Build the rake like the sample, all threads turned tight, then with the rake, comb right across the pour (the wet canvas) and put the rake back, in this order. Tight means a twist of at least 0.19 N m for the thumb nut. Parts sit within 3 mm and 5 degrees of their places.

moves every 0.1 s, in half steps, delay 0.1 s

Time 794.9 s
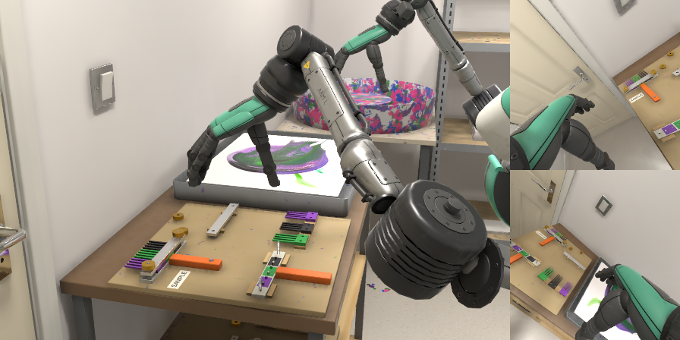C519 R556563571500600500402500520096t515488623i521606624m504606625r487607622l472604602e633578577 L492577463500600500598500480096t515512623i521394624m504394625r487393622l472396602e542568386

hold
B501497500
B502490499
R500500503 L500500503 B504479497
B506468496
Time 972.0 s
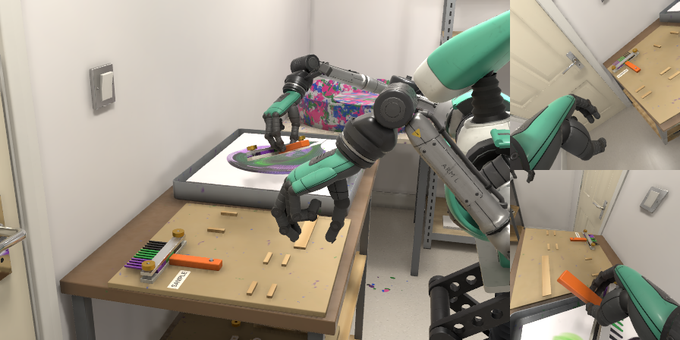C519 R520606608513596474415498447018t515531624i523564625m505564625r490542556l478542551e607587664 L520591444500600500596500472036t515479624i524427625m506427625r490460566l478461559e599603419

R510496632487536495500e566506523
R511496630487538498500
R511496630487538498500
R510494629486538497500
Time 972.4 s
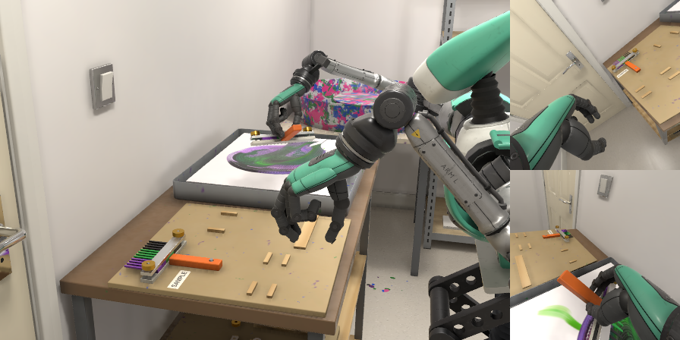C519 R522605635507592461404496473018t515531624i523564625m505564625r490542556l478542551e621589669 L520591444500600500596500472036t515479624i524427625m506427625r490460566l478461559e598603419

R510496629486538497500
R511496630486536497500
R513496629487536495500e516494502
R512498619487540495500
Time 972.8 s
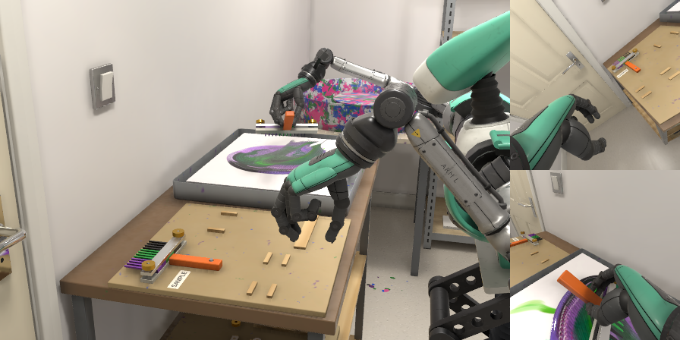C519 R524604662497587451400496500018t515531624i523564625m505564625r490542556l478542551e628591670 L520591444500600500596500472036t515479624i524427625m506427625r490460566l478461559e598603419

R510496609487540498500
R512502594490530498500
R510504579494518500500
R510514571
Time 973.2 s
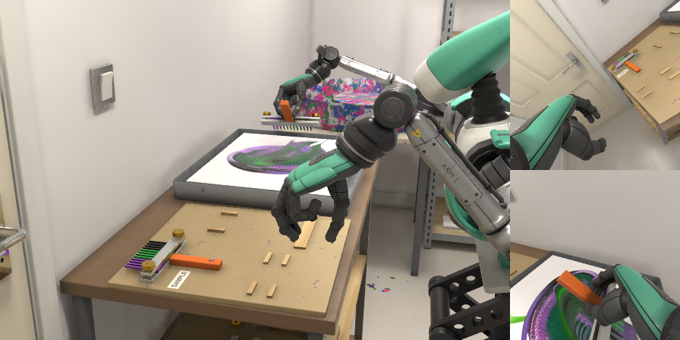C519 R527604685485582444404500526018t515531624i523564625m505564625r490542556l478542551e629590670 L520591444500600500596500472036t515479624i524427625m506427625r490460566l478461559e598603419

R514520570
R518524568501500499500t503531486m500483491r500501500
R518526563
R512516538
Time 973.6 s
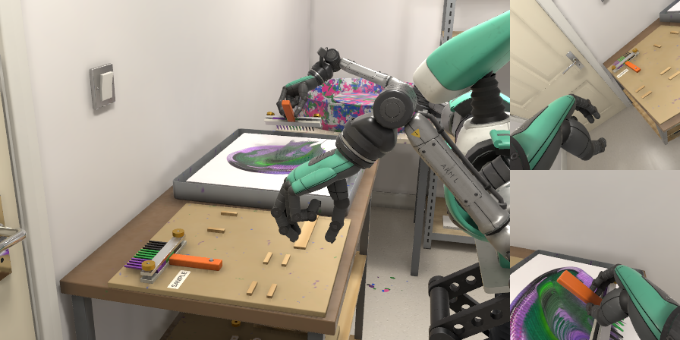C519 R530608700483581444404500529018t515531624i523564625m505564625r490542556l478542551e624591670 L520591444500600500596500472036t515479624i524427625m506427625r490460566l478461559e598603419

R504504513
hold
hold
hold
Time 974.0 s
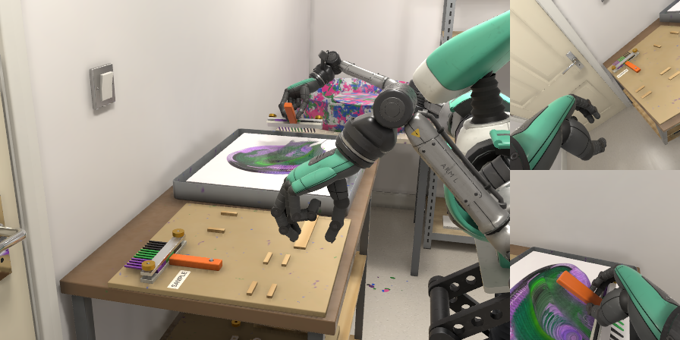C519 R531611705483581444404501529018t515531624i523564625m506564625r490543556l478542551e620591669 L520591444500600500596500472036t515479624i524427625m506427625r490460566l478461559e598603419

hold
R508516500506502500500
R516534496510502499500
R512536486508502500500
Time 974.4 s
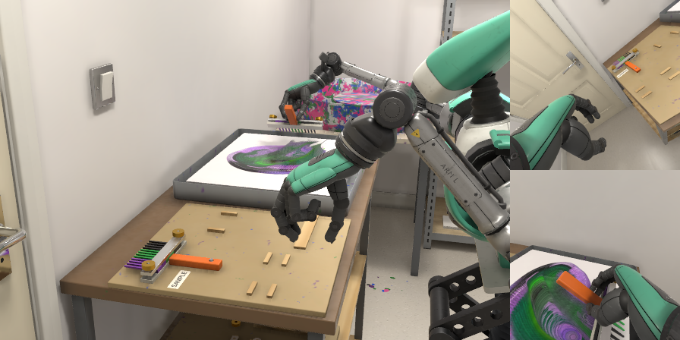C519 R532613705483583446405500530018t515531624i523564625m506564625r490543556l478542551e622591669 L520591444500600500596500472036t515479624i524427625m506427625r490460566l478461559e598603419

R501526472
R491514459
R486506447e525496503
R483500436
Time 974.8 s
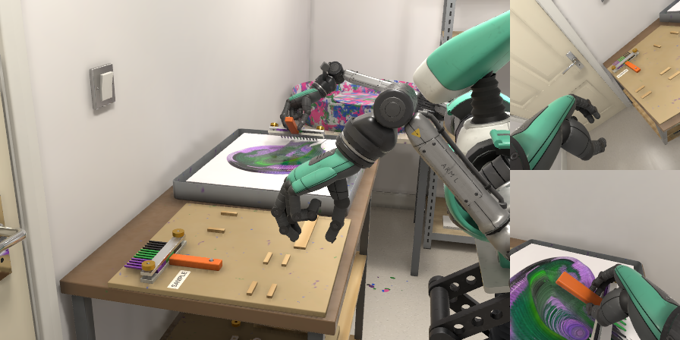C519 R531619698483584449405499531018t515531624i523564625m506564625r490543556l478542551e630594671 L520591444500600500596500472036t515479624i524427625m506427625r490460566l478461559e598603419

R482498432
R482498429i499485495
R480498430
R480498430
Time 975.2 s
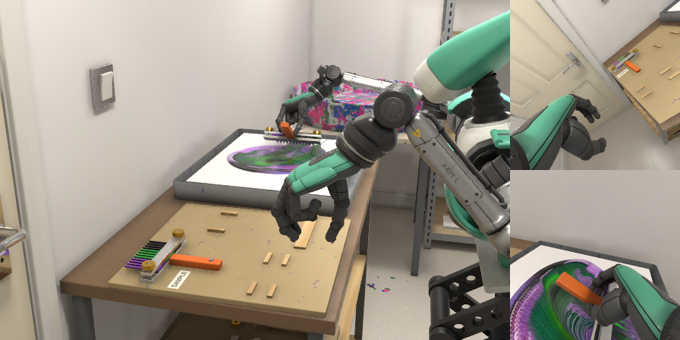C519 R527619684483584449405499531018t515531624i523564625m506564625r490543556l478542551e635593671 L520591444500600500596500472036t515479624i524427625m506427625r490460566l478461559e599603419

R482498429499498499500
R480496427
R479496429
R480498430
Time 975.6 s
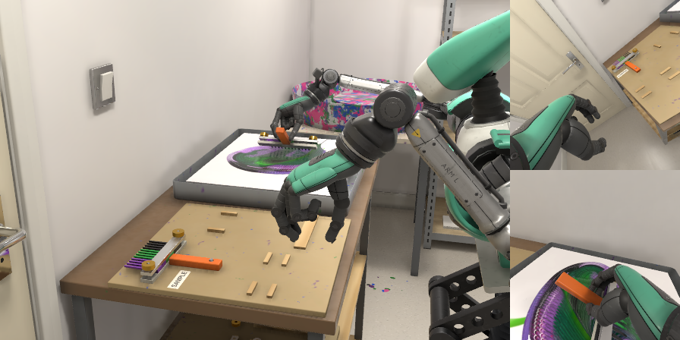C519 R523619669483584448405500530018t515531624i524564625m506564625r490543556l478542551e636594671 L520591444500600500596500472036t515479624i524427625m506427625r490460566l478461559e598603419

R482498429
R482498429499500501500
R480496427e486494500
R480498427e482494498
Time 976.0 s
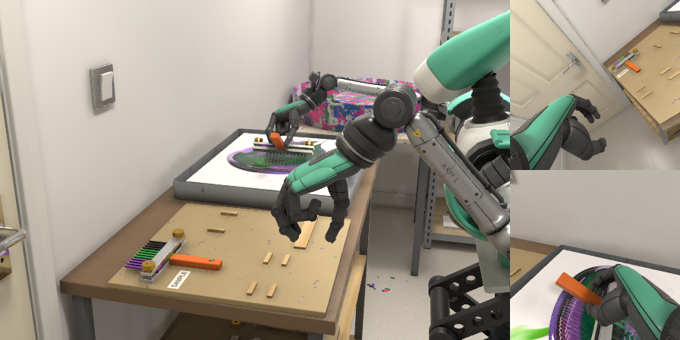C519 R518619655483584448405499530018t515531624i524564625m506564625r490543556l478542551e634594671 L520591444500600500596500472036t515479624i524427625m506427625r490460566l478461559e598603419

R480496430e479494498
R480498430
R480500430
R480498427
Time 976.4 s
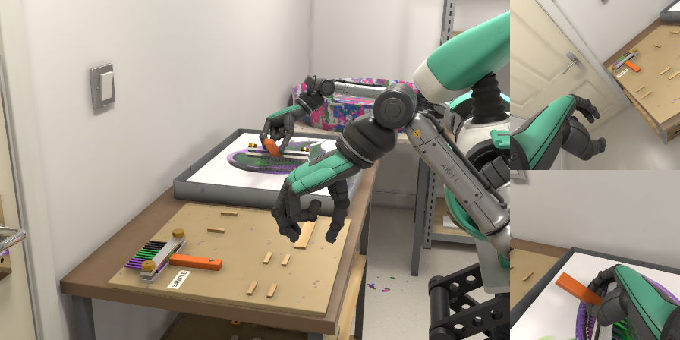C519 R514619640483584448405499530018t515531624i524564625m506564625r490543556l478542551e629593670 L520591444500600500596500472036t515479624i524427625m506427625r490460566l478461559e598603419

R482498429
R482498429
R480498430
R480498427
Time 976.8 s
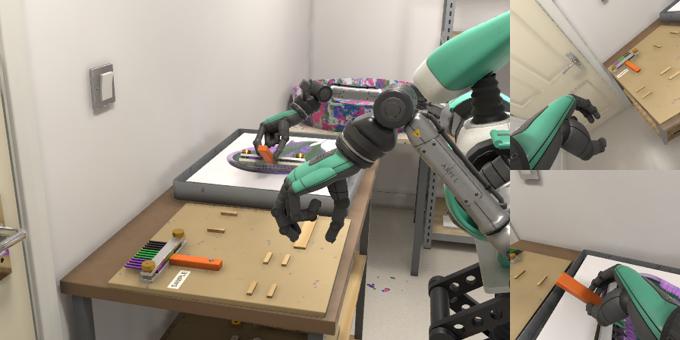C519 R509619625483584448405499530018t515531624i524564625m506564625r490543556l478542551e622593669 L520591444500600500596500472036t515479624i524427625m506427625r490460566l478461559e598603419

R482498429
R480498430e454488483
R480498430
R482496429500500500500
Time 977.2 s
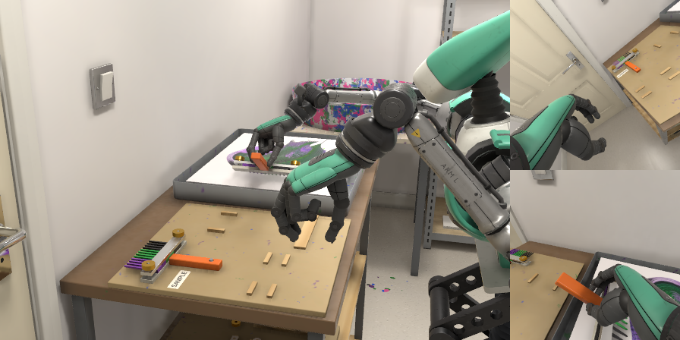C519 R505619610483584448405499530018t515531624i524564625m506564625r490543556l478542551e613592667 L520591444500600500596500472036t515479624i524427625m506427625r490460566l478461559e598603419

R482498429
R480494430
R482486437t504532486i497484495
R488464453
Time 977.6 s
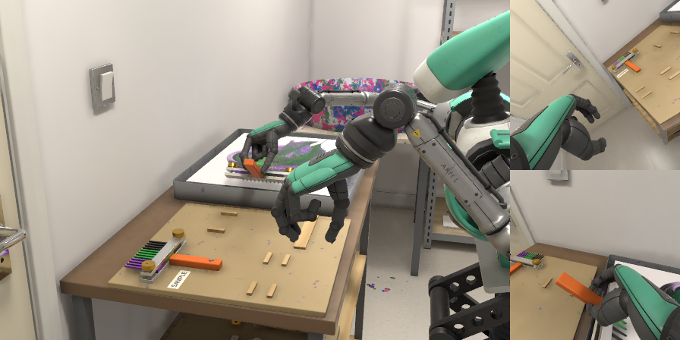C519 R500618595483584448405499530018t515531624i524564625m506564625r490543556l478542551e603591662 L520591444500600500596500472036t515479624i524427625m506427625r490460566l478461559e599603419

R494442470e475474483
R495430480e483466486
R496436484
R497456489
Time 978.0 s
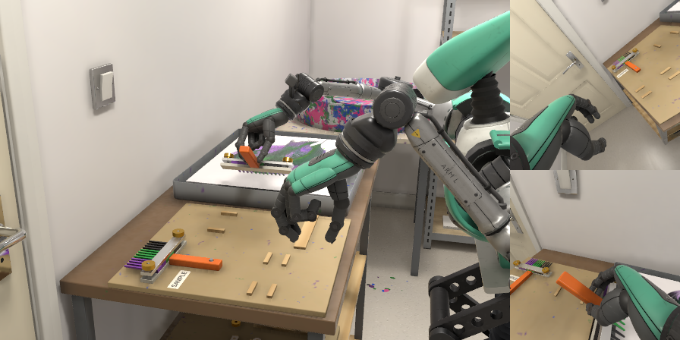C519 R498607589483584448405499531018t515531624i523564625m506564625r490543556l478542551e597586658 L520591444500600500596500472036t515479624i524427625m506427625r490460566l478461559e598603419

hold
hold
hold
hold
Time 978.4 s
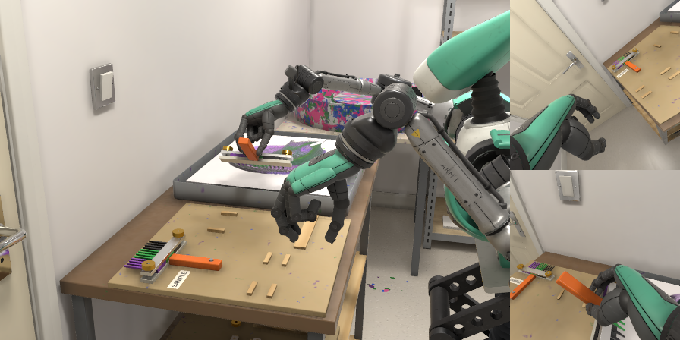C519 R498604588483584448405499531018t515531624i523564625m506564625r490543556l478542551e596584657 L520591444500600500596500472036t515479624i524427625m506427625r490460566l478461559e599603419

hold
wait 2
R511502456508476503500
R520506411517452509500
R522508387520440512500e458496465
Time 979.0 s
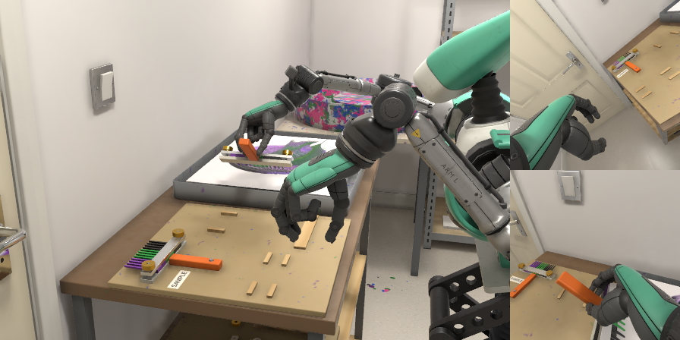C519 R499604585485585449403498525018t515531624i523564625m506564625r490543556l478542551e595584656 L520591444500600500596500472036t515479624i524427625m506427625r490460566l478461559e598603419

R522508390518442510500
R524506389518442510500
R525506390518442510500
R525508390520440512500
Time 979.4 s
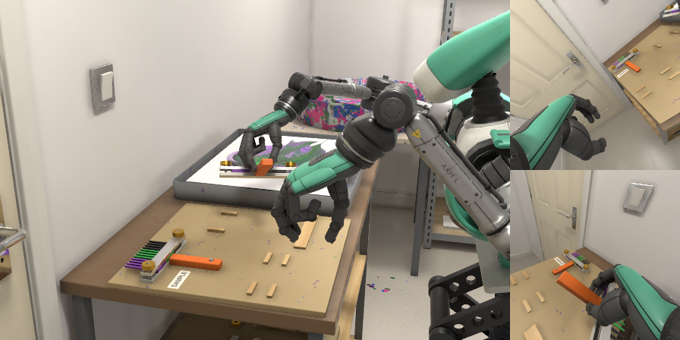C519 R504607562499591458402490481018t515531624i523564625m506564625r490543556l478542551e585584648 L520591443500600500596500472036t515479624i524427625m506427625r490460566l478461559e599603419

R524508389520442512500e449500430
R524506389518442510500e451496420
R524506389518442510500e455500413
R525506390517442512500e458498402
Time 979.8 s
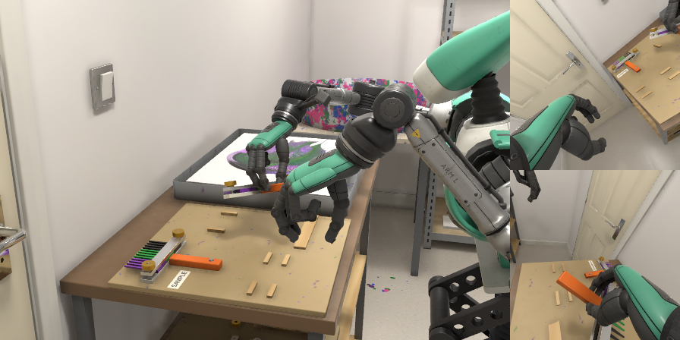C519 R509609539508596473420490441018t515531624i523564625m506564625r490543556l478542551e574585633 L520591444500600500596500472036t515479624i524427625m506427625r490460566l478461559e598603419

R525510393518442513500e465500397
R520508411518440513500e475496399
R517508431517442512500e485482406
R514508445513458510500e496472429
